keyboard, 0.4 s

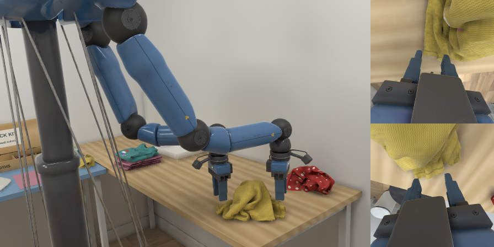R 294 496 1107, 0 100 0, 39 0 92, 50. L 89 509 1159, 0 100 0, 29 0 -96, 42. Base. Camera 1368, -1 20 98, 100 7 0

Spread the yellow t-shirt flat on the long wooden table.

R> a1 f27 s5 q8 L> d1 f19 s5
